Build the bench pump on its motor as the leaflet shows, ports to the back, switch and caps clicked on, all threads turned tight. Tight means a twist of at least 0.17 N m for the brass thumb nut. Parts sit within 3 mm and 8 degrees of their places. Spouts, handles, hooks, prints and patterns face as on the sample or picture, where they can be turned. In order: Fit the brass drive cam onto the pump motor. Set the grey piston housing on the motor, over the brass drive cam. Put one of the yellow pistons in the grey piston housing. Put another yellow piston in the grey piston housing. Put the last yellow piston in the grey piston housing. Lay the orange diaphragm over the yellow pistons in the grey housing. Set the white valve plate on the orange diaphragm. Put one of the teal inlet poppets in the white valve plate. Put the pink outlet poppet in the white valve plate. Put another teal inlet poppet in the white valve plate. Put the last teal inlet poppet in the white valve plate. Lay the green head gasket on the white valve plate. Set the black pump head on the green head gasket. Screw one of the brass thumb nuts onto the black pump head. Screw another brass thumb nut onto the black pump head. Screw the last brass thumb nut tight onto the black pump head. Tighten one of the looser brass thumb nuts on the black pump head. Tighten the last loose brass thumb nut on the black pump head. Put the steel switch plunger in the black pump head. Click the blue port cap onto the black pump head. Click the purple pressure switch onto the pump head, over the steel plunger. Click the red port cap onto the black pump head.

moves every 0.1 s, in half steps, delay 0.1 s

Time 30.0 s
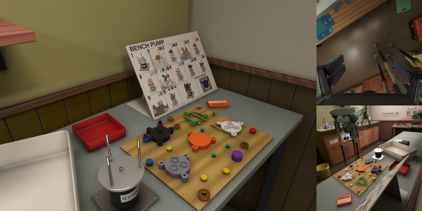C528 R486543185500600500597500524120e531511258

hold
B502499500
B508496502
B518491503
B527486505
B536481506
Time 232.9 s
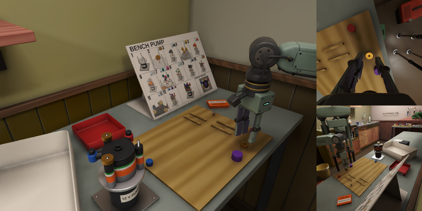C528 R563599384500600500538500408034e645547345

hold
hold
R500506500
R502514499
R502528499
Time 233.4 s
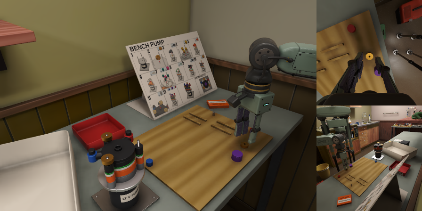C528 R564600384500600500538500408034e645547345

R500534500
R500530500
R500518500500500500480
R500510500
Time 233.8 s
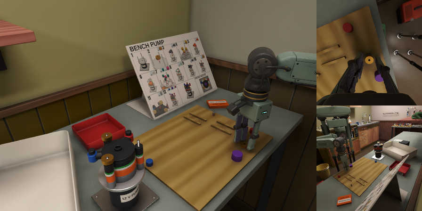C528 R564606384500600500538500408034e645550345

hold
hold
hold
hold
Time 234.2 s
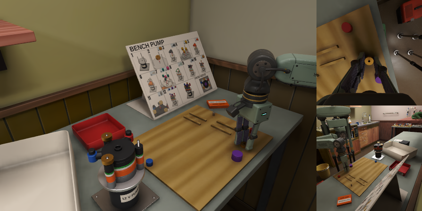C528 R564607384500600500538500408022e645550345

hold
R500488500500498500500
R499474498500496500500
R488456493500484500500
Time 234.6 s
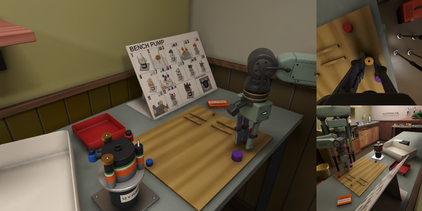C528 R563604384500600500539500408022e645549345

R473442486500468500500
R452434474500446500500
R433432464499430498500
R419436457499414498500e445454547
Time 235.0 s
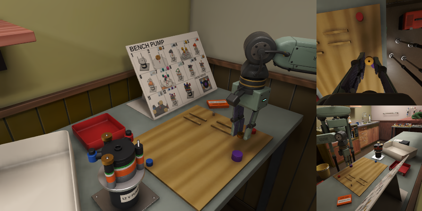C528 R555592379500600500568500426022e640543350

R411440454500404500500e436448547
R410448453500396500500e430460548
R409452451498390501500e423460544
R407454450498386501500e416462543
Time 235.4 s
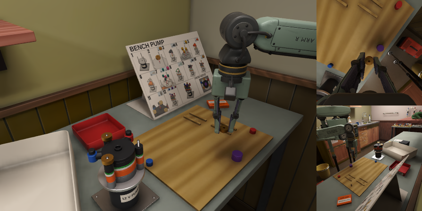C528 R534579368500600500600500500022e625533360

R407456452498386501500e409472542
R407460452500388500500
R405464451500386500500e400474533
R404466449500390500500e399468525
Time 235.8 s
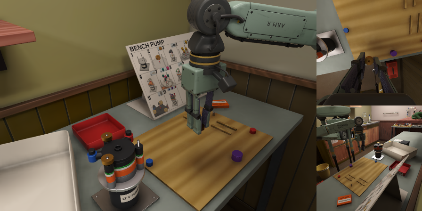C528 R517572359501600500576499565022e605528368

R404466449500396500500e393482523
R402468450498404501500e386500522
R405472451498414501500
R416480454501432502500
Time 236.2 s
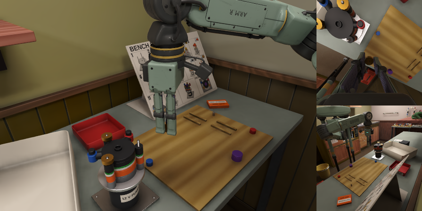C528 R498565349501600500518500598022e582526372

R427486460501448502500
R450494475501468502500
R472500487501484502500
R488504493501494502500
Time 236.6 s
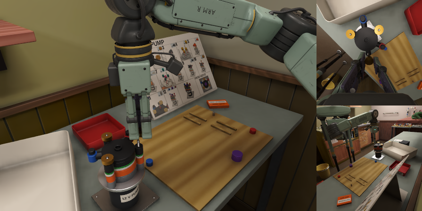C528 R486564343500600501491499600022e569526372

R494502496498498501500
hold
R500500500
hold
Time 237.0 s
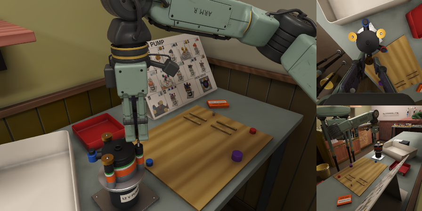C528 R486564342500600500490500599022e568526372

hold
R501504502500494500500
R501506502500488500500
R502510499500490500500
R502514499502494499500
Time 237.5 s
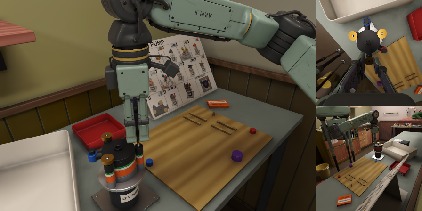C528 R486565342500600500484500599022e568527372

R500516500
R500516500500498500500
R500518500
R500514500
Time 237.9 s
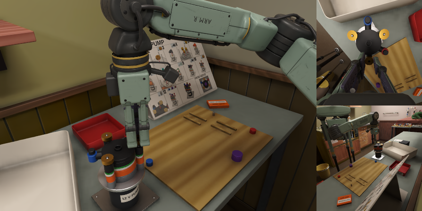C528 R486569342499600500482500598022e568529373

hold
R502506499
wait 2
R502506499500524500500
R502506499500554500500
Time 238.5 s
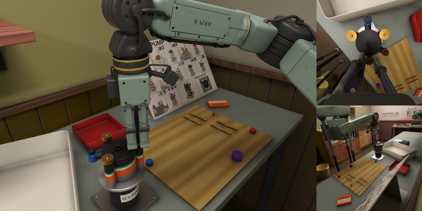C528 R486569342499600500487500599022e568529373

R502504499499588498500
R502504499500612500500e514458487
R502504499500622500500
R502504499500624500500
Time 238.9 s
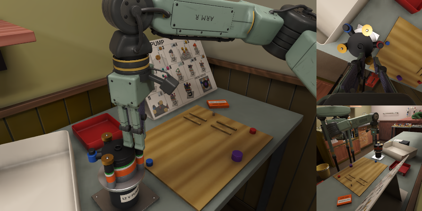C528 R486569342500600501556500583022e571521370

R501504497500626500500e505478493
R501502497498628501500e504492498
R501502497498628501500e501504502
R501502497498626501500e502498499
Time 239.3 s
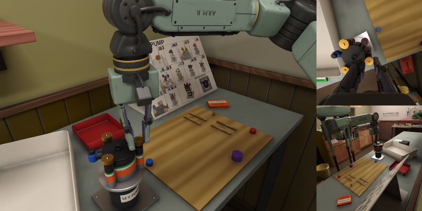C528 R486569342500600501600500510022e571518369

R501502497498624501500e500502500
R498502496498626501500e499506503
R498502496499628503500e503502501
R498502496501626502500e501502502
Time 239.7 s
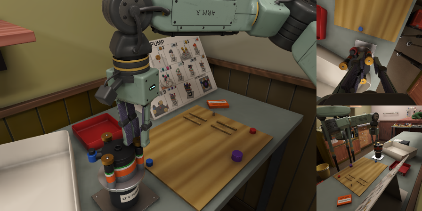C528 R486569342500600500572500430022e571518369

R499502498501628502500e502498499
R499502498501626502500e501506502
R497502499501626502500e504496498
R497502499501628502500e500500500
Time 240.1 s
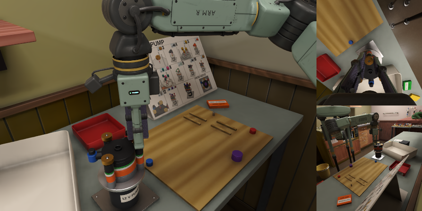C528 R486569342501600500491500400022e571518369

R497502499501626502500e502496499
R497502499501624502500e499506503
R497502499503624501500e499504503
R498502501503628501500e498502501
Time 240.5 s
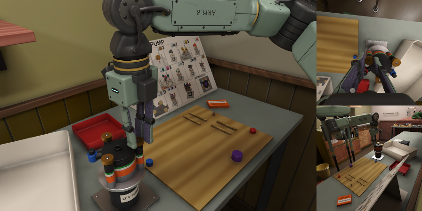C528 R486569342500600500417500444022e571519369

R498502501502626499500e499496498
R498502501500628500500e501496497
R498502501500628500500e501494497
R500502500500622500500e499498498
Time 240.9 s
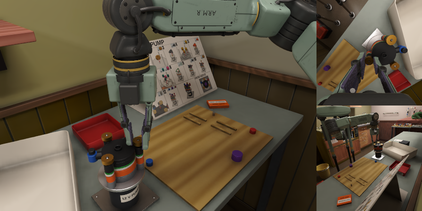C528 R486569342500600500404500528022e571518369

R501502502500602500500
R501502502500576500500
R500502500500542500500
hold
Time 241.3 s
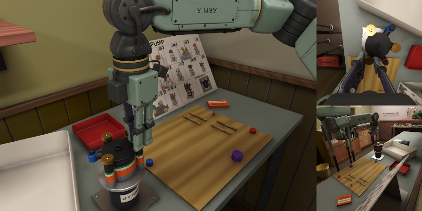C528 R486569342500600500433500575022e572515368

hold
hold
R500502500500476500510e495516507
R500502500500448500507
R500502500500414500500
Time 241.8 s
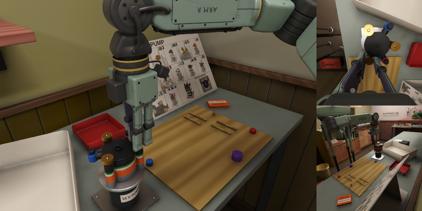C528 R486569342500600500427500568022e572517369

R500500500502390499500
R500500500500378500500e486548516
R499500498500374500500
R500500500500376500500e495522507
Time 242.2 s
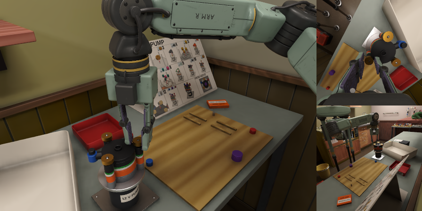C528 R486569342500600500400500499029e569526372

R500500500502376499500e497510504
R502500499502378499500e502494499
R500500500500378500500e500500500
R500500500499378498500e504492498
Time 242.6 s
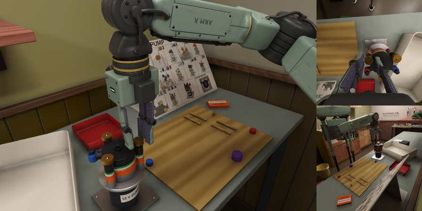C528 R486569342500600501436500423029e569526372

R500500500499376498500e500502500
R500500500500378500500e500502500
R500500500500374500500e501504502
R501500502500376500500e500498500
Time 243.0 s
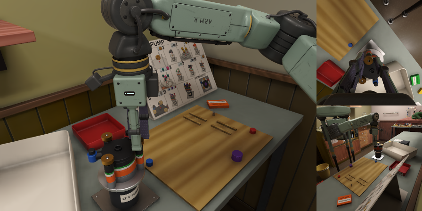C528 R486569342500600500518500402029e569527372

R500500500500376500500e502496499
R500500500500378500500
R500500500500376500500e500500500
R500500500500376500500e500502500
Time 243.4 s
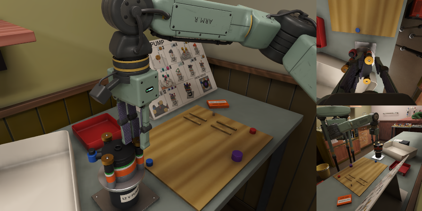C528 R486569342500600500587500451029e569527372

R501500502500378500500e505490497
R501500502500376500500e500502500
R501500502502374499500e501490497
R499500498500376500500
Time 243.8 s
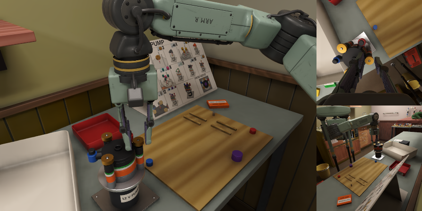C528 R486569342500600500594500535029e569526372

R500500500500376500500e500498500
R500502500500376500500e498504501
R500500500502380499500
R500500500500402500500
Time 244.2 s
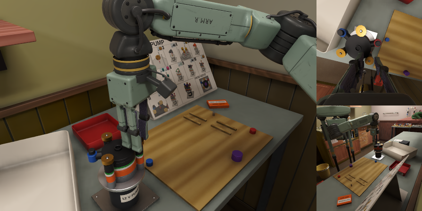C528 R486569342500600500534500594029e569528372

R498500501500428500500
R500500500500458500500
hold
hold
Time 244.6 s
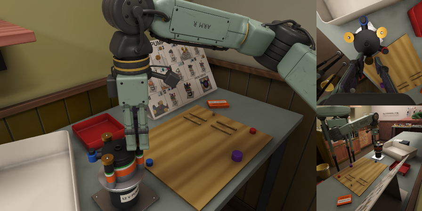C528 R486569342500600500489500599029e567532373

hold
R500500500500524500484
R500500500500552500500
R500500500500586500500
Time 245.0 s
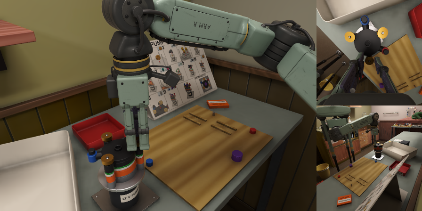C528 R486569342500600500500500600028e568530373

R500500500500610500500
R501500497500622500500
R501500497500624500500e514450484
R501500497500622500500
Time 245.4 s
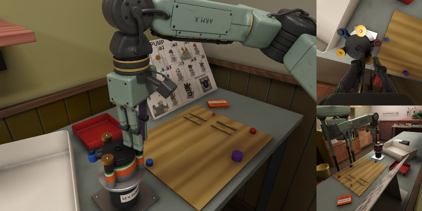C528 R486569342500600501569500572022e570522371

R499500498498622501500e508472489
R499500498498622501500e505488496
R499500498500626500500e499504503
R499500498501624502500e502496499
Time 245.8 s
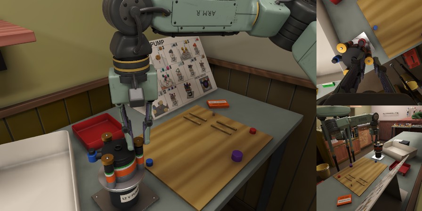C528 R486569342500600500600500494021e571518369

R499500498501622502500e501504502
R499500498501622502500e502498499
R499500498501622502500e499506503
R499500498501624502500e501494497
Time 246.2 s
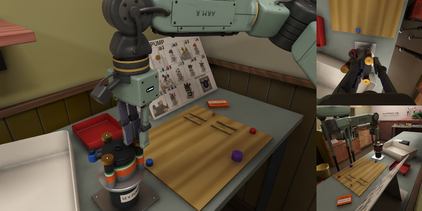C528 R486569342501600500560500420021e571518369

R499500498501624502500e500502500
R499500498501624502500e500502500
R497500499501624502500e498502501
R497500499503622501500e499496498
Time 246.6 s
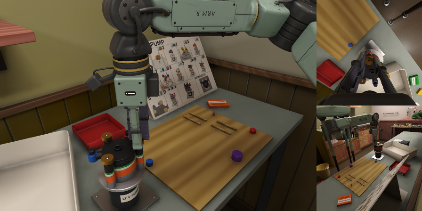C528 R486569342500600500477500403021e571518369

R498500501503622501500e499496498
R500500500502622499500e498504501
R500498500502624499500e499496498
R500498500502624499500e498500501
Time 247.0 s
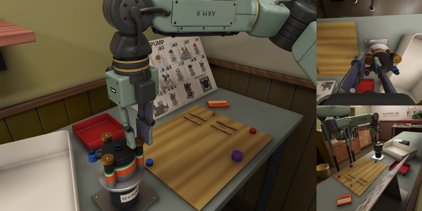C528 R486569342500600500411500454021e571519369

R500498500502626499500e501492497
R500498500500624500500e498502501
R500498500500620500500e500492496
R500498500500598500500
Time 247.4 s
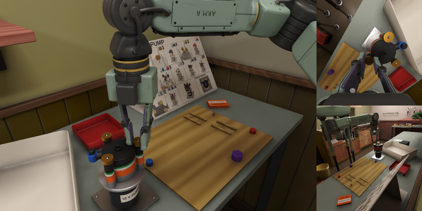C528 R486569342500600500408500540021e572518369

R500498500500572500500
R500498500500540500500
hold
hold
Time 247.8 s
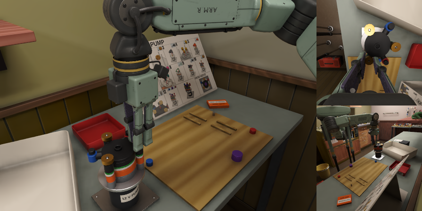C528 R486569342500600500434500575021e572514367

hold
R499498498500476500510
R499498498500448500507e492524511
R500500500500414500500
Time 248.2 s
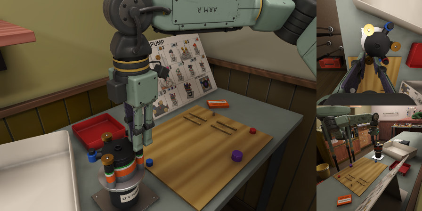C528 R486569342500600500426500568025e572516368

R500502500500390500500
R500502500502380499500e486548516
R502500499502376499500
R500500500500378500500e492520506
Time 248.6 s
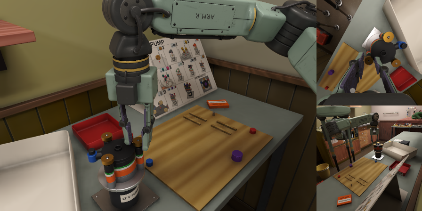C528 R486569342500600500400500498029e569526372

R500500500500378500500e496506502
R500500500500376500500e498502501
R500502500500378500500e500502500
R500500500500378500500e499496498
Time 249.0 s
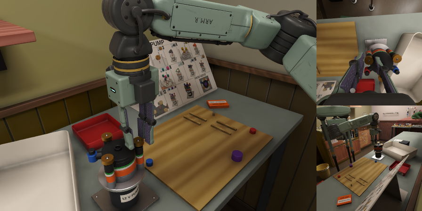C528 R486569342500600500437500422029e569527372

R502500499502378499500e500500500
R502500499502376499500e496508502
R500500500500376500500e500500500
R500500500499378498500e501504502
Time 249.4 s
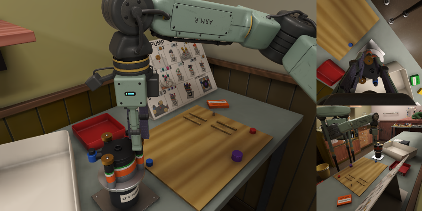C528 R486569342500600500529500404029e569527372

R501500502500378500500e504492498
R500502500500376500500
R500500500500374500500e502496499
R500500500500376500500e500502500
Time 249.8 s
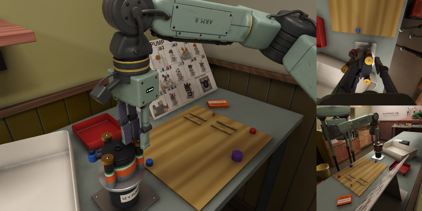C528 R486569342500600500587500451029e569527372

R501498502502378499500e503490496
R500500500500378500500e498504501
R500500500499374498500e500498500
R500500500500376500500e498502501
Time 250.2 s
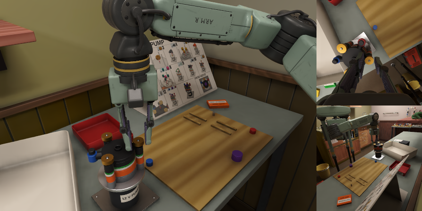C528 R486569342500600500594500535029e569527372

R500500500502378499500e499494498
R500500500500378500500e500500500
R500500500500380500500
R498500501500400500500
